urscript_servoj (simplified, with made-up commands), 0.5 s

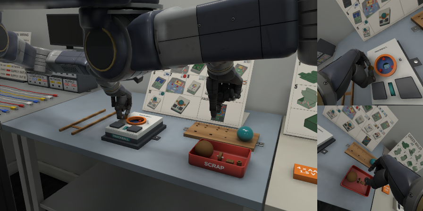R joints 97 100 -87 133 74 -56 45, 370 -295 153, 0 0 -100, 100 0 0, 12, tips 15 28 124, 15 66 126, 6 44 74, -10 40 66, -21 39 59. L joints 22 70 -96 113 33 -100 101, 425 45 49, 0 -1 -100, -97 -23 0, 6, tips 17 -31 106, 18 -61 108, 6 -44 74, -10 -41 66, -21 -39 59. Torso joints 519. Base. Camera -270 -466 382, 83 45 -32, 47 -88 0
right: servoj([1.6873, 1.7469, -1.5256, 2.3236, 1.2890, -0.9843, 0.7898])
right: rq_move(222)
right: set_thumb([0.015, 0.028, 0.124])
right: set_index([0.015, 0.066, 0.126])
right: set_middle([0.006, 0.044, 0.074])
right: set_ring([-0.010, 0.040, 0.066])
right: set_little([-0.021, 0.039, 0.059])
left: servoj([0.3859, 1.2205, -1.6834, 1.9680, 0.5681, -1.7475, 1.7651])
left: rq_move(238)
left: set_thumb([0.017, -0.031, 0.106])
left: set_index([0.018, -0.061, 0.108])
left: set_middle([0.006, -0.044, 0.074])
left: set_ring([-0.010, -0.041, 0.066])
left: set_little([-0.021, -0.039, 0.059])
set_torso([0.519])
set_base([0.000, 0.000, 0.0000])

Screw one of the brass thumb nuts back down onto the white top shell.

right: servoj([1.6863, 1.7446, -1.5295, 2.3218, 1.2862, -0.9827, 0.7890])
right: rq_move(223)
right: set_thumb([0.015, 0.027, 0.124])
right: set_middle([0.006, 0.043, 0.074])
left: servoj([0.7159, 1.4122, -1.8240, 2.0020, 0.8402, -0.9327, 0.8569])
left: rq_move(255)
left: set_thumb([0.017, -0.035, 0.105])
left: set_index([0.019, -0.057, 0.107])
left: set_middle([0.006, -0.044, 0.068])
left: set_ring([-0.010, -0.041, 0.061])
left: set_little([-0.021, -0.039, 0.055])
set_base([0.000, 0.000, -0.0002])
